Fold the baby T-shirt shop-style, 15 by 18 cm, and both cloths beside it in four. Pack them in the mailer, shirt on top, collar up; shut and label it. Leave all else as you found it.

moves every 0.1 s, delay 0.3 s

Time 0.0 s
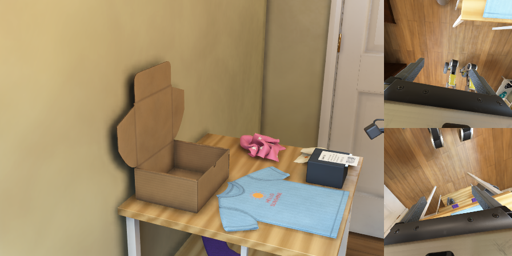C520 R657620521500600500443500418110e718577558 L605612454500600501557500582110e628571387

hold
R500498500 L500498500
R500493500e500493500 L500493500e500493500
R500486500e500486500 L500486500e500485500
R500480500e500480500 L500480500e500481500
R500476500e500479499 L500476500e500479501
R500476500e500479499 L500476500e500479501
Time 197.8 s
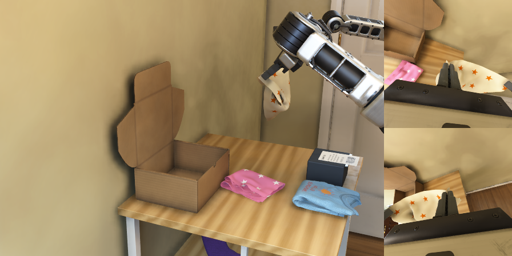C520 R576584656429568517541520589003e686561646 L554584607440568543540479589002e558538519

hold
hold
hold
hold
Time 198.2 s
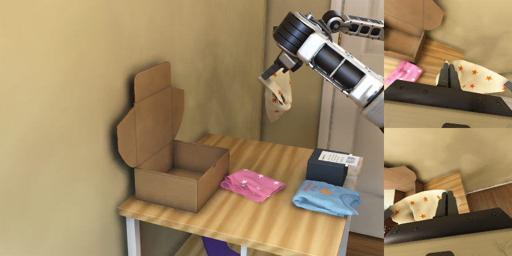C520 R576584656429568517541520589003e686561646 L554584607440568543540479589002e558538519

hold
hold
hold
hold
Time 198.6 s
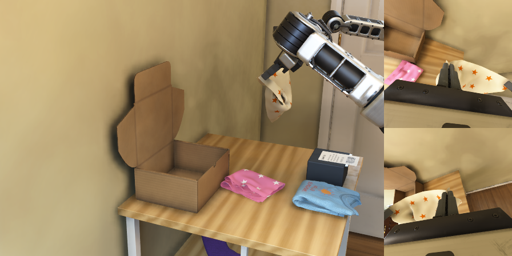C520 R576584656429568517541520589003e686561646 L554584607440568543540479589002e558538519

hold
hold
hold
hold
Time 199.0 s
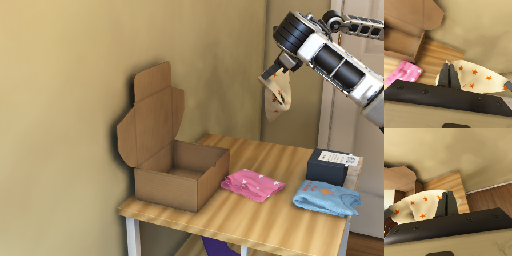C520 R576584656429568517541520589003e686561646 L554584607440568543540479589002e558538519

hold
hold
hold
hold
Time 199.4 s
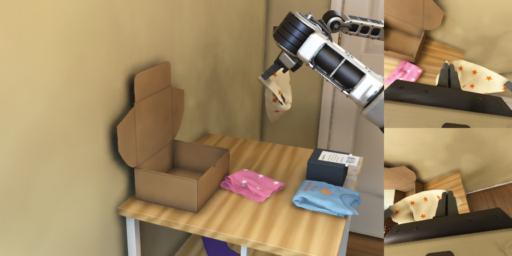C520 R576584656429568517541520589003e686561646 L554584607440568543540479589002e558538519

hold
hold
hold
hold
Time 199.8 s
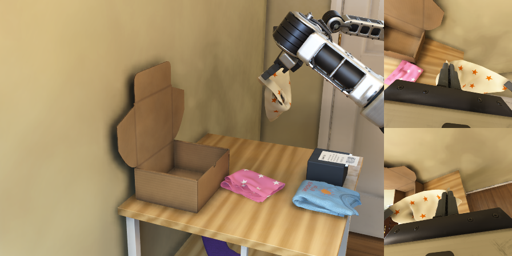C520 R576584656429568517541520589003e686561646 L554584607440568543540479589002e558538519

hold
R500499500500500500518
R501497500499500500523
R504493500498500500500e502495499
R507489501497499499506e503495499
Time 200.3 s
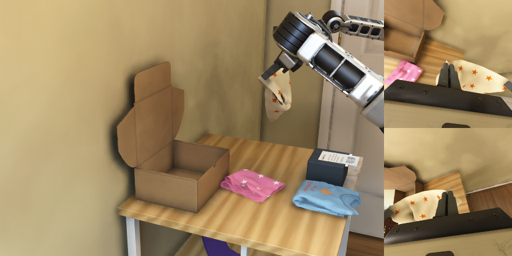C520 R576584656429568517541520589003e686561646 L554584607440568543540479589002e558538519

R508490503494498498500e502497499 L502497499
R507495505490498497500 L505495498e504494498
R506499506487497496500 L507493497500502500500
R505502506486495496505 L509492496499504500500
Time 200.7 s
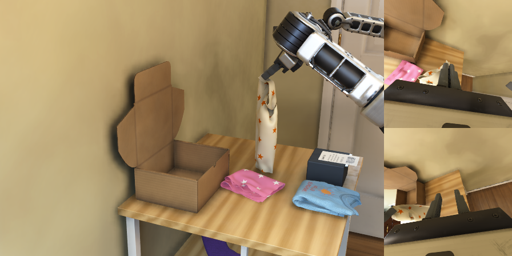C520 R578581656429569515540523589032e687560646 L554584607440568543540479589002e558538519

R505504506485495496500 L510492496499506500500
R504503506485495496500 L510492497499507501500
R503504504485496496500 L510493497499508501500
R502505503485496496504 L509494498499509500500
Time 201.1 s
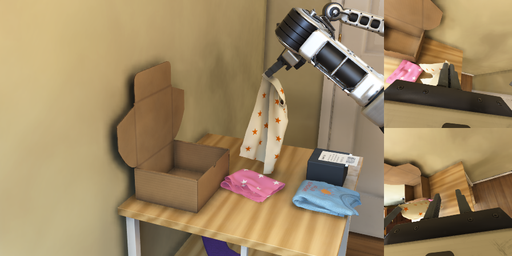C520 R581581658433574498537536585037e686561646 L557581606442568544543480588002e558536517

R501504500485495497500 L510495498499509500500
R500505497485494498500 L509495497499508500500
R499507496486494499500 L507497498499507500500
R498509496486494500503 L505499499500505500500
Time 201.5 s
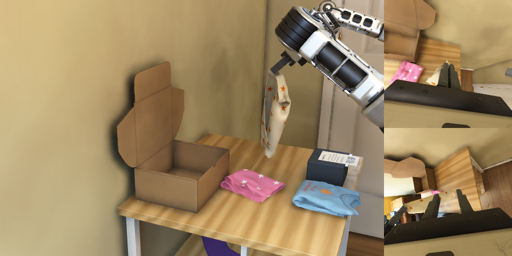C520 R582582660438575476535553577041e679563646 L561578605447568550554481582002e558535514

R497511494485494501500 L503500499500503500500
R497512493485494501500
R496513492485494501500 L500500500
R495514491486494500500
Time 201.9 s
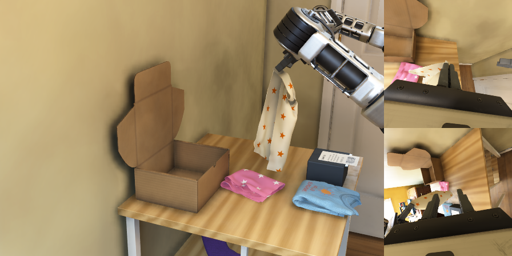C520 R582585659443568455529569567044e671567645 L565577604452568555562482577002e556536511

R496513491489495500500
R497509493492497500500
R499504496495499500500
R499501499
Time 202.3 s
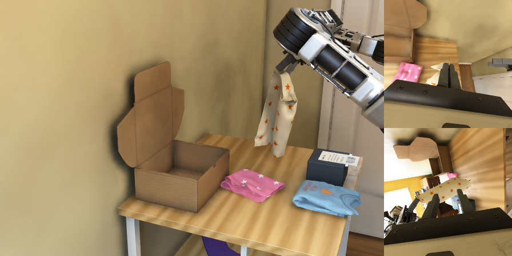C520 R580591655447555435522583552044e662573643 L565577604452569555563482576002e556536511

hold
R500500500
hold
hold
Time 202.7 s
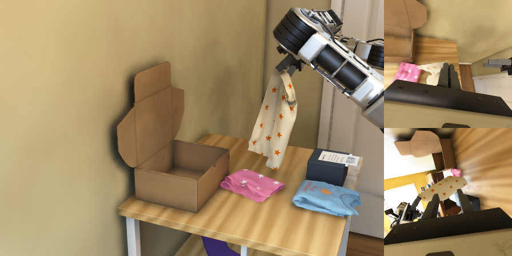C520 R579593653449549429521587545044e659575642 L565577604452569555563482576002e556536511

hold
hold
hold
hold
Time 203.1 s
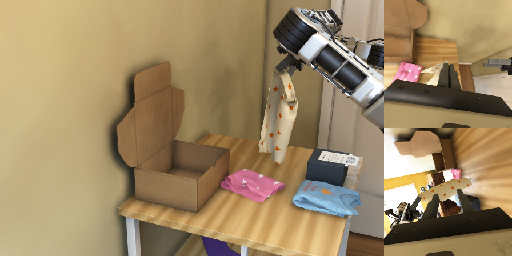C520 R579593653449549430521587545044e659575642 L565577604452569555563482576002e556536511

hold
hold
hold
hold
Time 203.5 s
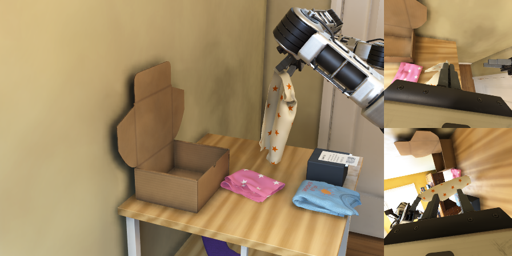C520 R579593653449549430521587545044e659575642 L565577604452569555563482576002e556536511

hold
hold
hold
hold
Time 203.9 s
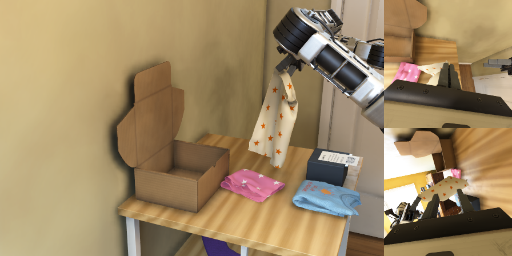C520 R579593653449549430521587545044e659575642 L565577604452569555563482576002e556536511

hold
hold
hold
hold
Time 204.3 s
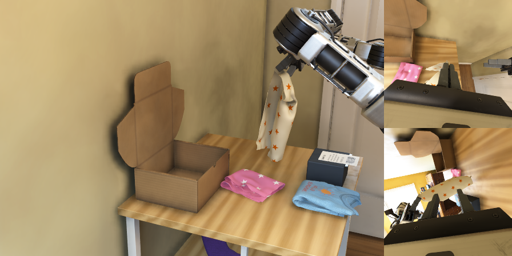C520 R579593653449549430521587545044e659575642 L565577604452569555563482576002e556536511

hold
hold
hold
hold
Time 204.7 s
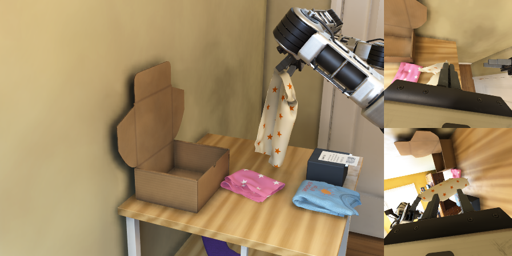C520 R579593653449549430521587545044e659575642 L565577604452569555563482576002e556536511

hold
hold
hold
hold
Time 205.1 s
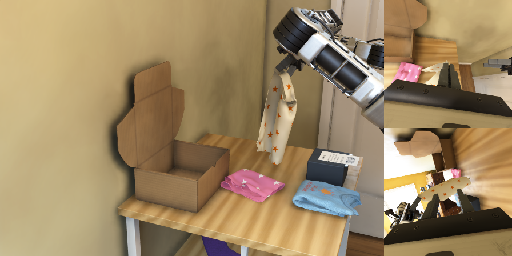C520 R579593653449549430521587545044e659575642 L565577604452569555563482576002e556536511

hold
hold
hold
hold
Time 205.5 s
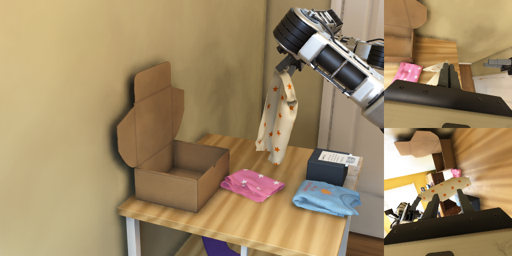C520 R579593653449549430521587545044e659575642 L565577604452569555563482576002e556536511

hold
hold
hold
hold
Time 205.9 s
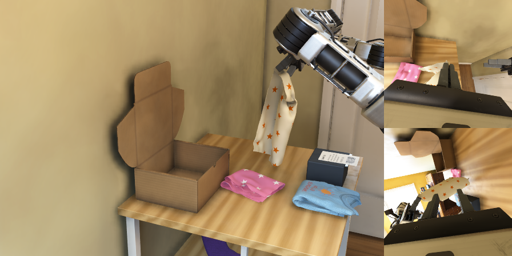C520 R579593653449549430521587545044e659575642 L565577604452569555563482576002e556536511

hold
hold
hold
hold
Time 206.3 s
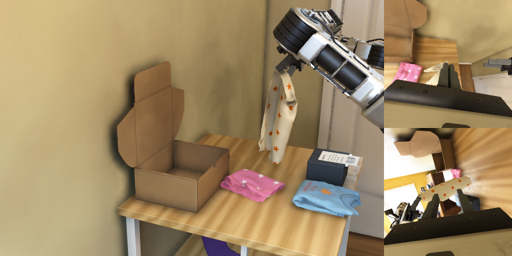C520 R579593653449549430521587545044e659575642 L565577604452569555563482576002e556536511

hold
hold
hold
hold
